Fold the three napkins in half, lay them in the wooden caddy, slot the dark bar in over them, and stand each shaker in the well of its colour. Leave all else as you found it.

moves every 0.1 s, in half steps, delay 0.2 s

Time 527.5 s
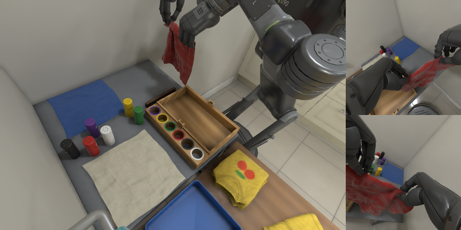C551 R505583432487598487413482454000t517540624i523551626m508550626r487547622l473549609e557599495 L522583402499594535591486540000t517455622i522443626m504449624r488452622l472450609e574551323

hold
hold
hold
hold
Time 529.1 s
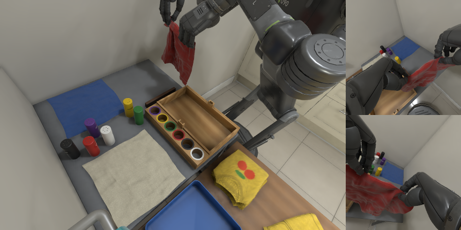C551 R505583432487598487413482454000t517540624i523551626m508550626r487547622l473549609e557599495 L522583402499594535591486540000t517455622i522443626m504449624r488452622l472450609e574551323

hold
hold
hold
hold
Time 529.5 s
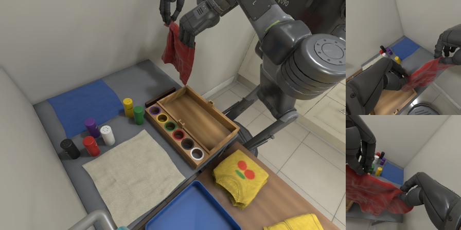C551 R505583432487598487413482454000t517540624i523551626m508550626r487547622l473549609e557599495 L522583402499594535591486539000t517455622i522443626m504449624r488452622l472450609e574551323

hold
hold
R506498502498498503500 L508498503499498502500
R511498505497498505500 L513498506500498504500
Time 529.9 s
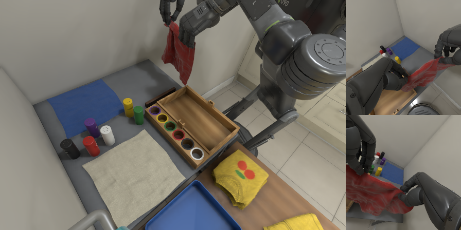C551 R505583432487598487413482454000t517540624i523551626m508550626r487547622l473549609e557599495 L522583402499594535591486540000t517455622i522443626m504449624r488452622l472450609e574551323

R516502508497496508500 L516500508498496506500
R515504510496496510500 L518504509498496506500
R515506510496496510500 L520506510497496505500
R517506511495496508500 L521508511497496505500
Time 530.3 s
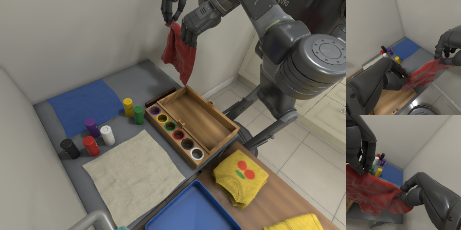C551 R507584433484597485415478453000t517540624i523551626m508550626r487547622l473549609e560600497 L524584404496594534590489541000t517455622i522443626m504449624r488452622l472450609e574552323

R519508512496494507500 L522508514497494505500
R519510515496494507500 L523510517497494505500
R520510517496494507500 L523510520497494505500
R520512520497494505500 L524510522498492506500
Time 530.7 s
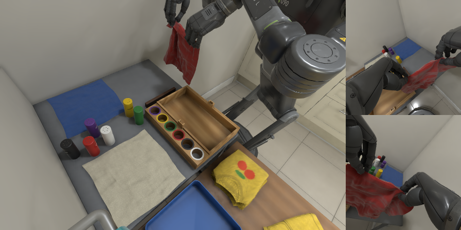C551 R510586435479596481418472451000t517540624i523551626m508550626r487547622l473549609e566603502 L528586406491594532589493545000t517455622i522443626m504449624r488452622l472450609e572553326

R519512522497494505500 L525512523498492506500
R517514522497494505500 L524516525497494505500
R515516521498492503500 L522518526497494505500
R510520521498492503500 L518520524498494503500
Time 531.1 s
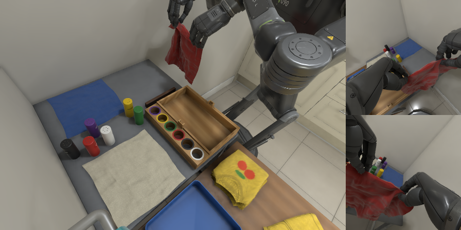C551 R513588439476595478421468448000t517540624i523551626m508550626r487547622l473549609e575604509 L532588411486594530587497549000t517455623i522443626m504449624r488452622l472450609e570555331

R505522518 L512522522499494502500e489508529
R499526516500496500500 L509526520
R496530517502496501500 L504530519500496500500
R493534519 L500534522500496500500
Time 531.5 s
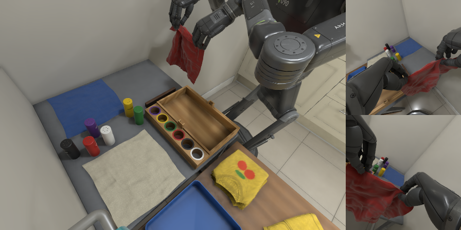C551 R515593444476594475424466445000t517540624i523551626m508550626r487547622l473549609e583605515 L534593416483595528585500553000t517455623i522443626m504449624r488452622l472450609e568558337

R490538520500498500500 L495538523500496500500
R488538519500498500500 L493538522
R486538517500496500500 L491538518500498500500
R485536516 L489536517500496500500
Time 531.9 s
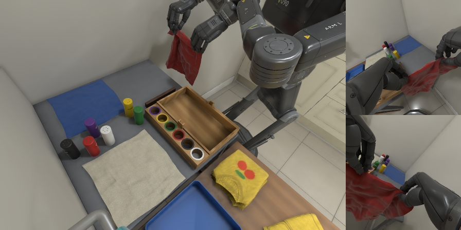C551 R513600448476594475425466444000t517540624i523551626m508550626r487547622l473549609e589604519 L534600420483595527584500555000t517455623i522443626m504449624r488452622l472450609e567562342

R486536515501498498500 L488536516503496499500e500514519
R484536514504498498500 L485536516504498498500
R483536515505498496500 L486536515502498497500
R483536515503498495500 L486536515502498497500
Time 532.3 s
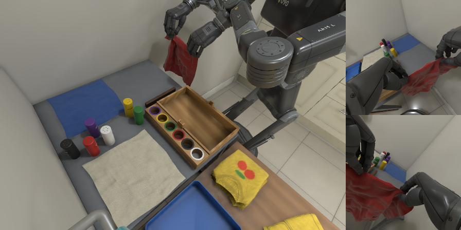C551 R509608451477594475426467442000t517540624i523551626m508550626r487547622l473549609e593603521 L531608424482595527583499556000t517455623i522443626m504449624r488452622l472450609e567566346

R484536514503498495500 L488536516502498497500
R485536512503498495500 L486536515502498497500
R485534512505498496500 L489536514505498496500
R486534510505498496500 L490534512
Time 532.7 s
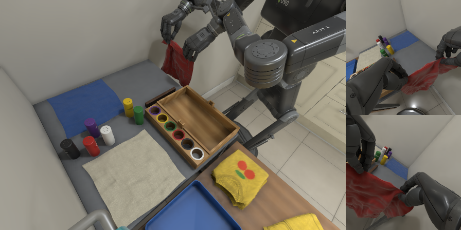C551 R506616454481595477425471440000t517540624i523551626m508550626r487547622l473549609e593602522 L528616428485595528582496557000t517455623i522443626m504449624r488452622l472450609e567569350

R487532509505498496500 L491534511504500498500e500508514
R488532507 L489532510502500497500e500508514
R490530505502500497500 L490530508502498497500e510524514
R490530505502500497500 L493530507502498497500e519540515
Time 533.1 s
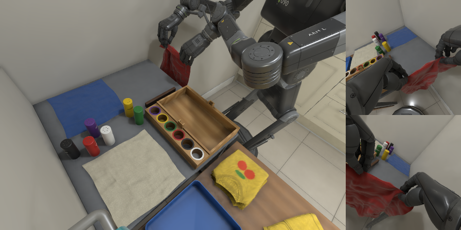C551 R503623457484597480425475438000t517540624i523551626m508550626r487547622l473549609e591602523 L526623431487594531581493558000t517455623i522443626m504449624r488452622l472450609e568572353

R491528504504498498500 L494530506e524546515
R492528505504498498500 L492528505502500497500e522542514
R493526503502500497500 L493526503e516530512
R493524503502500497500 L493524503503498499500e510518511
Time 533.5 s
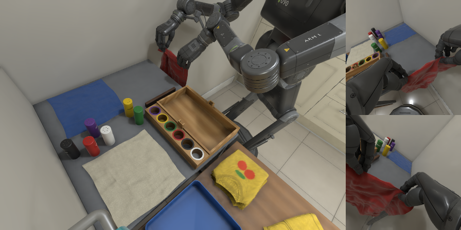C551 R501630458486597482425478437000t517540624i523551626m508550626r487547622l473549609e590602522 L524629432489594531581490558000t517455623i522443626m504449624r488452622l472450609e571579355

R493522503 L496524502503498499500e506510509
R493520503504500498500 L496522502
R496518502 L494518501501500498500
R497516501 L497516501501500498500
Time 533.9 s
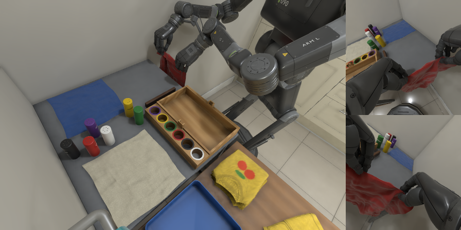C551 R499635459488598483425480437000t517540624i523551626m508550626r487547622l473549609e589602521 L523635433490594533580488559000t517455623i522443626m504449624r488452622l472450609e574583357

R497514501501498498500 L497514501
R497512501 L499512502503500499500
R500506500501500498500 L500506500
L501502498
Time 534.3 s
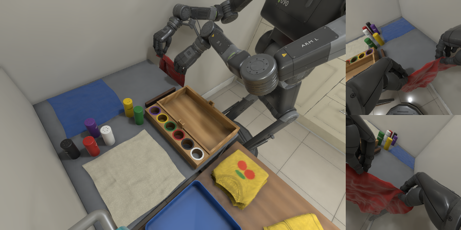C551 R498638460490598484425482436000t517540624i523551626m508550626r487547622l473549609e588602520 L521638434491594533580487559000t517455623i522443626m504449624r488452622l472450609e574584358

hold
hold
hold
hold
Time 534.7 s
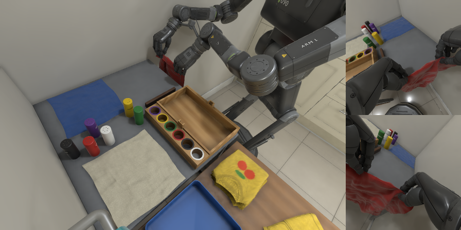C551 R498639460490598484425483436000t517540624i523551626m508550626r487547622l473549609e588603520 L521639434491594534580486559000t517455623i522443626m504449624r488452622l472450609e575585358

hold
R502498497 L502498497
R503498495
hold
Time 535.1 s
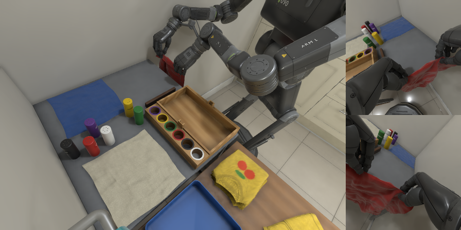C551 R498639460490598484425483436000t517540624i523551626m508550626r487547622l473549609e588603520 L521639434491594534580486559000t517455623i522443626m504449624r488452622l472450609e575585358

L502498497
hold
hold
hold
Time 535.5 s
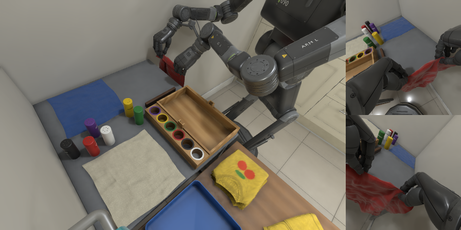C551 R499639459490598484425483436000t517540624i523551626m508550626r487547622l473549609e588603520 L521639434491594534580486559000t517455623i522443626m504449624r488452622l472450609e575585358

hold
L501498498
hold
hold
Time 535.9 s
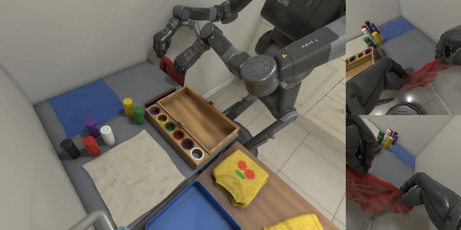C551 R499639459490598484425483436000t517540624i523551626m508550626r487547622l473549609e588603520 L521639434491594534580486559000t517455623i522443626m504449624r488452622l472450609e575585358

hold
hold
hold
hold
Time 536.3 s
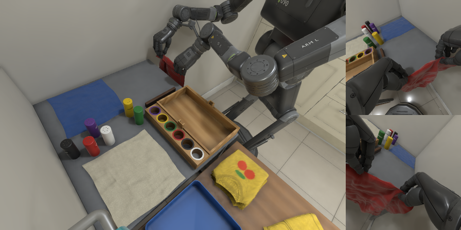C551 R499639459490598484425483436000t517540624i523551626m508550626r487547622l473549609e588603520 L521639434491594534580486559000t517455623i522443626m504449624r488452622l472450609e575585358

hold
hold
hold
hold
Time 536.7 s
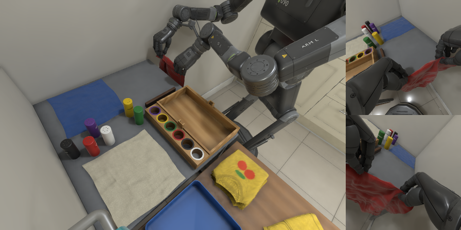C551 R499639459490598484425483436000t517540624i523551626m508550626r487547622l473549609e588603520 L521639434491594534580486559000t517455623i522443626m504449624r488452622l472450609e575585358

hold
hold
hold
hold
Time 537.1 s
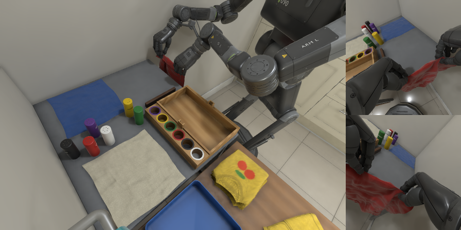C551 R499639459490598484425483436000t517540624i523551626m508550626r487547622l473549609e588603520 L521639434491594534580486559000t517455623i522443626m504449624r488452622l472450609e575585358

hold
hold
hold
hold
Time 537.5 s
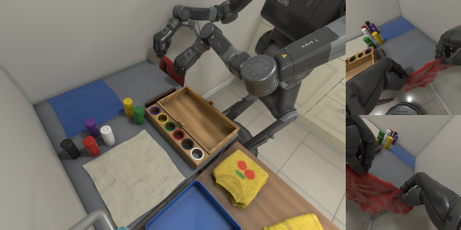C551 R499639459490598484425483436000t517540624i523551626m508550626r487547622l473549609e588603520 L521639434491594534580486559000t517455623i522443626m504449624r488452622l472450609e575585358

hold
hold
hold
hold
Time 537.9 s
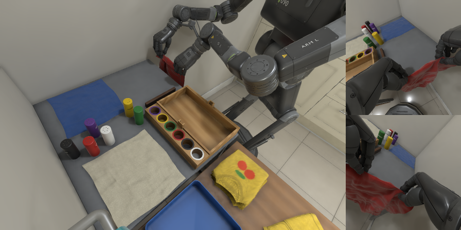C551 R499639459490598484425483436000t517540624i523551626m508550626r487547622l473549609e588603520 L521639434491594534580486559000t517455623i522443626m504449624r488452622l472450609e575585358

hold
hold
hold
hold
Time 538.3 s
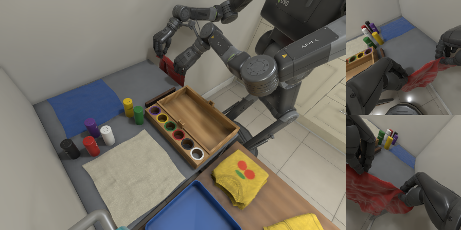C551 R499639459490598484425483436000t517540624i523551626m508550626r487547622l473549609e588603520 L521639434491594534580486559000t517455623i522443626m504449624r488452622l472450609e575585358

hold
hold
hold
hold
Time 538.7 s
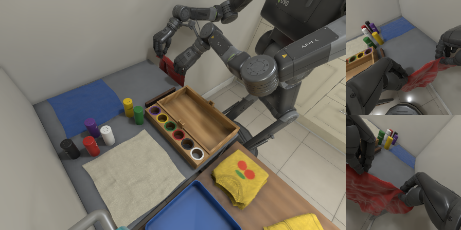C551 R499639459490598484425483436000t517540624i523551626m508550626r487547622l473549609e588603520 L521639434491594534580486559000t517455623i522443626m504449624r488452622l472450609e575585358

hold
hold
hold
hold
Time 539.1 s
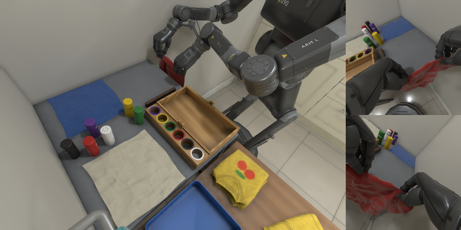C551 R499639459490598484425483436000t517540624i523551626m508550626r487547622l473549609e588603520 L521639434491594534580486559000t517455623i522443626m504449624r488452622l472450609e575585358

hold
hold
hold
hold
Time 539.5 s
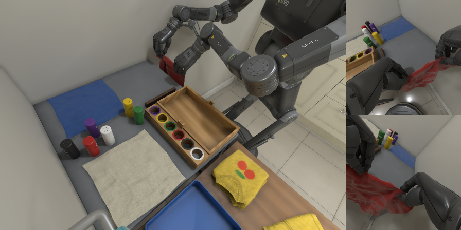C551 R499639459490598484425483436000t517540624i523551626m508550626r487547622l473549609e588603520 L521639434491594534580486559000t517455623i522443626m504449624r488452622l472450609e575585358

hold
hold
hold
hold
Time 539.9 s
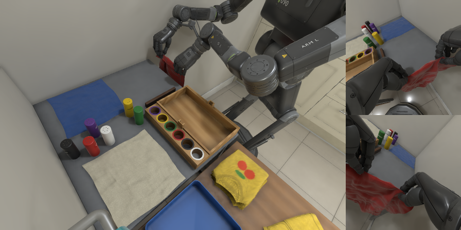C551 R499639459490598484425483436000t517540624i523551626m508550626r487547622l473549609e588603520 L521639434491594534580486559000t517455623i522443626m504449624r488452622l472450609e575585358

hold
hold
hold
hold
